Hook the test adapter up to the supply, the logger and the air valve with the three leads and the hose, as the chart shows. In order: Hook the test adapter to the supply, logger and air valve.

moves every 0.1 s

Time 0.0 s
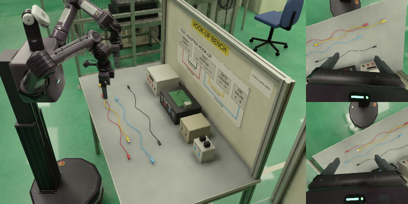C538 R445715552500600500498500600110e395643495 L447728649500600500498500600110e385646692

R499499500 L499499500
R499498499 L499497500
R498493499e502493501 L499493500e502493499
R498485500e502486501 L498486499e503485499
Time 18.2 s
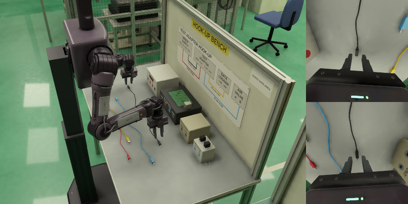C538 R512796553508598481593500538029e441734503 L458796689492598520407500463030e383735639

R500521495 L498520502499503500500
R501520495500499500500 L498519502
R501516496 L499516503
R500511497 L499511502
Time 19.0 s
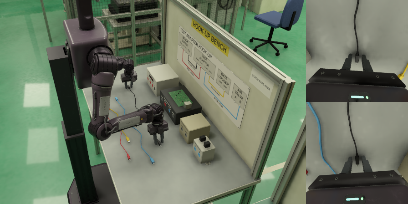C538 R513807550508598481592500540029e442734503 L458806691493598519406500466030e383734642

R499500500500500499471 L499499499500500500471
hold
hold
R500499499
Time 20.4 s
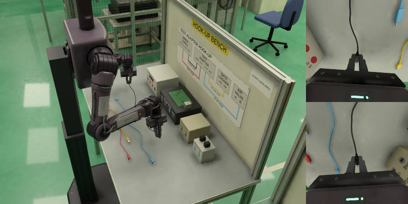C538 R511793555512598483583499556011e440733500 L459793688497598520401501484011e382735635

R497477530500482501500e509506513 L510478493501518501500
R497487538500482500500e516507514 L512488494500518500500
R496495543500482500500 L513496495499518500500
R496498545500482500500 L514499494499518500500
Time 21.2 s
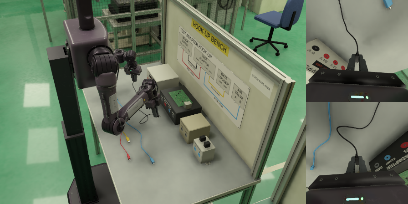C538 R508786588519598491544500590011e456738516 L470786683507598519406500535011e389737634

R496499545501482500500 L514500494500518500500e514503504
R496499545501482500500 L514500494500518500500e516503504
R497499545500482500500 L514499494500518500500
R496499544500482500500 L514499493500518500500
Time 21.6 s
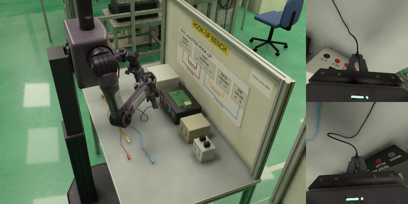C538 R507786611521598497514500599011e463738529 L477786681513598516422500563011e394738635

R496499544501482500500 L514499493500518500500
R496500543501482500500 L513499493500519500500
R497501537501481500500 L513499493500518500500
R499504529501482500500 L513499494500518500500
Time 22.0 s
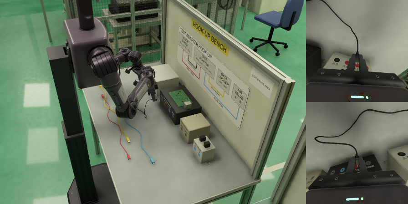C538 R505787628521598502489500599011e469736542 L483786679516598512440500580011e400739635

R501513519501484500500 L513499494500516500500
R503520511500486500500 L511499494500514500500
R503518504500490500500e512494505 L507499495500510500500
R502512500501494500500e509496502 L503499497500506500500
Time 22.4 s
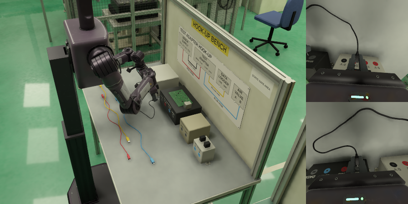C538 R506794636520598507465501594011e474733546 L489786677519598508461500592011e406739636

R500506498 L501499498
hold
R499499499
L499499499
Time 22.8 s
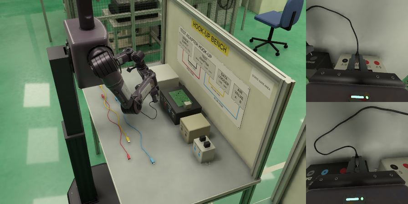C538 R506796636520598508463500593011e475733546 L489786677519598507463500593011e406739636

hold
hold
R501499499
R502499500
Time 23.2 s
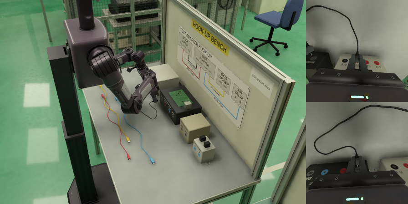C538 R507796636520598508463500593011e475733546 L489787677519598507463500593011e406739636

R504499501
R505499501500499500500
R506499501
R507499501
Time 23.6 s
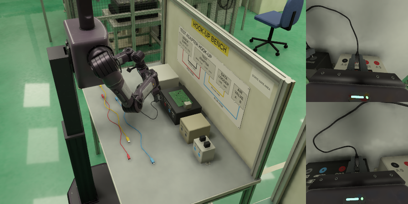C538 R509796637520598508463500593011e476732547 L489787677519598508463500593011e406739636

R508499501
R507500501
R507499502
R508498503
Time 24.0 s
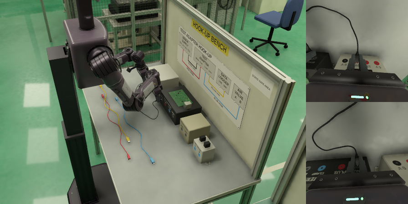C538 R512796638519598508463500593011e477731549 L489786676519598508463500593011e406739636

R509498503
R510498503
R510498504
R509499503501501499500
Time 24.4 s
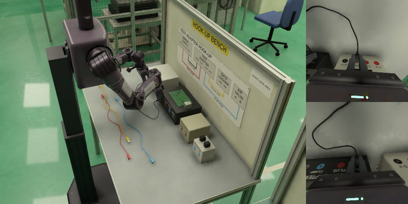C538 R514796638519598507462501593011e478730551 L489786676519598508463500593011e406739636

hold
hold
hold
R503499501
R500499500
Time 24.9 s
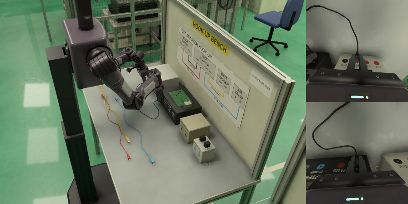C538 R513796638518598507463500593011e478730551 L489786677519598508463500593011e407739636

R499499499
R498499499
hold
hold
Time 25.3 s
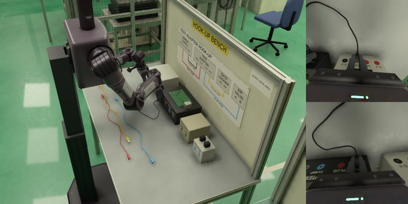C538 R513796638519598507463500593011e478731550 L489787677519598508463500593011e406739636

hold
hold
R498498499500500500518
hold
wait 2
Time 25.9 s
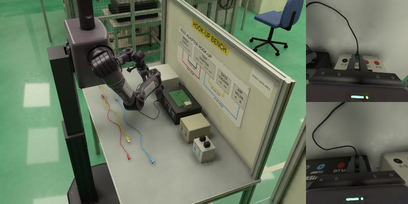C538 R513796638519598507463500593011e478731550 L489787677519598507463500593011e406739635

hold
hold
R500497498 L501499496
R499492498 L503499491
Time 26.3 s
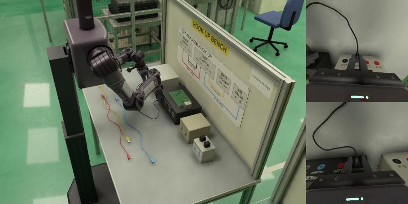C538 R513795638519598507463500593029e477731550 L489786676519598507463500593011e406739636

R497486496 L506500483
R495479493 L508502476
R496480485 L509508476
R498487474 L509516484
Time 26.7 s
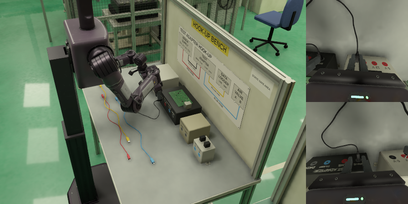C538 R512788635519598508463500593029e474733547 L493788668519598508463500593011e403739639

R500495471 L506519493
R501498477 L504516498
R500499486 L502510499
R499500493
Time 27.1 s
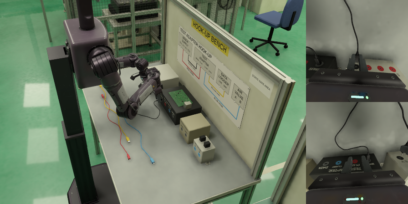C538 R512786626519598508463500593029e470736540 L495795666519598508463500593011e401738648

hold
hold
L499499499
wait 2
L500499499
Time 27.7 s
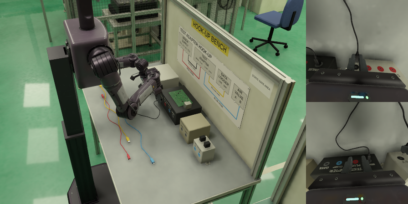C538 R512786626519598507463500593029e469736540 L495796666519598507463500593011e401738648

L502499499
L504499500
R500499499 L506499501
L507499502
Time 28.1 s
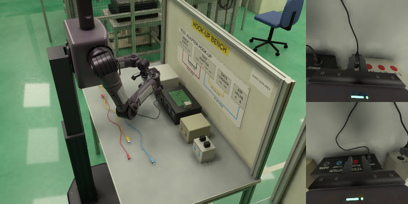C538 R512786626519598507463500593029e469736540 L497795667519598507463500593011e403738649

L507499502
L507499501
L506499501
L509499502
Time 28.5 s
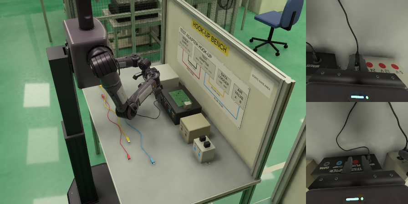C538 R512786626520598508463500593029e469736540 L500795668518598507463500593011e406738649

L511500503
L510499503
L510500503
L509500503
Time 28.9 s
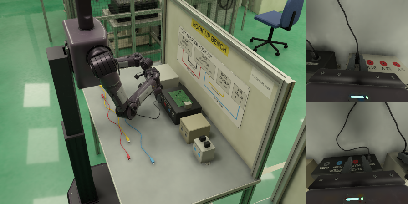C538 R512786626519598508463500593029e470736540 L502795669518598507463500593011e409738650

L508500502e505498509
L509500502
hold
hold
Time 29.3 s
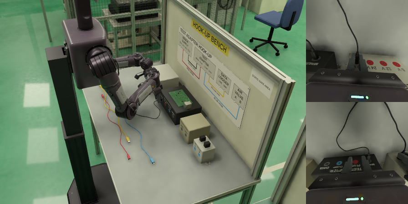C538 R511786625520598508463500593029e470736540 L502795669517598507463499593011e410737651

L504500501
L500500499
L498500498
L498499498
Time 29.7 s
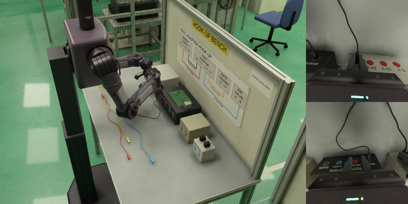C538 R513787626519598507463500593029e470736540 L502795669519598508463500593011e408737651

hold
hold
hold
L498499498
L498499498500500500518
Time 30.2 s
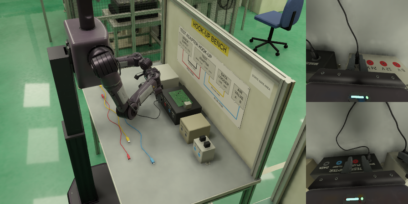C538 R512786626519598507463500593029e469736540 L502795669519598508463500593011e407737651

hold
hold
hold
hold
hold
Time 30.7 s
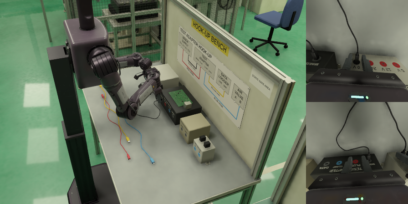C538 R512786626519598508463500593029e469736540 L501795668519598508463500593029e407737651

R500500498
R499500495500501500500 L499495499500498500500
R498499489500503500500 L498489498500496500500
R497499478500507500500 L495482496500492500500
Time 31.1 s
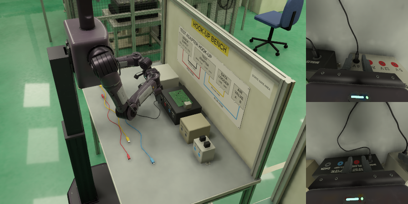C538 R512786624519598507465500594029e468736539 L501793669519598508460500592029e407738649

R496499468500511500500 L491478496500488500500
R494499461500514500500 L487482495500484500500
R494499457500515500500 L483491494501483500500
R495500456500516500500 L478496493501482500500
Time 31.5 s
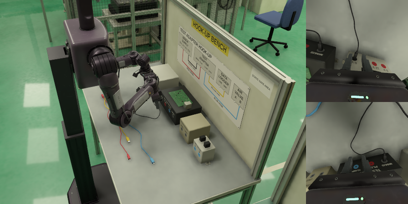C538 R510786608520598503484500599029e461738527 L496786666517598512441500581029e404739641

R495500456500516499500 L474499493500482500500
R494500457500516499500 L473500492500482500500
R494500456500516500500 L472500492500482500500
R494500456499516500500e478496478 L472500492500482500500
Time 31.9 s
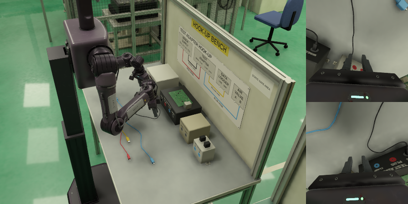C538 R508786589521598499509499600029e452738513 L484786663513598516421500561029e392737640

R494500456499516500500e478494480 L472500492500482500500
R494500456500516500500 L472499492500482500500
R494500457500515500500 L472499492500483500500
R494500456499515500500 L471500492500483500500
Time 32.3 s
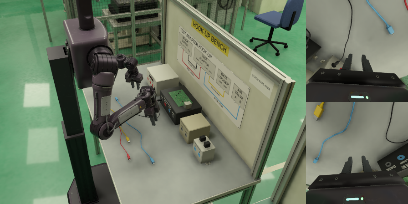C538 R506786572520598494530500595029e442734503 L474786660509598519409500540029e380734641

R494500457500516500500 L471500491500482500500
R494499457500516500500 L472500492500482500500
R494499456499516500500 L472500492500482500500
R494500456499516500500 L472500492501482500500
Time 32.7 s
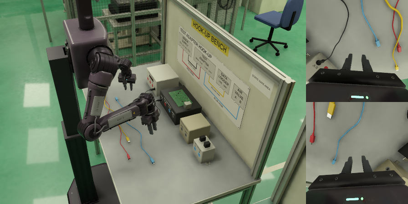C538 R504786550517598489554500584029e429729496 L460786656503598520401500511029e370728644

R494500457500516500500 L472500492500483500500e482487506
R494499457500516500500 L472500493500483500500
R494499458499516500500 L472500492500482500500
R495501462499515499500 L475501493500482501500
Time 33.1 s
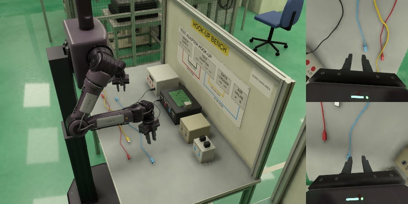C538 R502786531514598485573500568029e415724500 L448786652497598521401501483029e361721648

R496503468500515499500 L479503495500482501500
R498510477500514500500 L485510498500484500500
R500516486499512500500 L491516501500487500500
R502516492499509500500 L496516502500491500500
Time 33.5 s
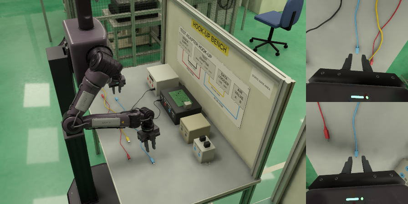C538 R501790521511598483585500553029e412723502 L441789651492598519407500462029e358719649

R502512495500505500500 L499511501500494500500
R501506498500502500500 L499506501
hold
hold
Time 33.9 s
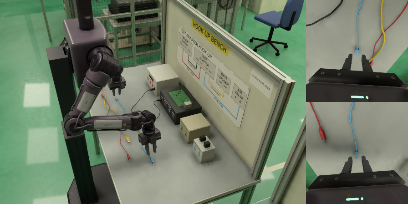C538 R502794519510598481588500547029e413724501 L441794652490598519411500455029e359719649

hold
hold
R499500500
R499500501
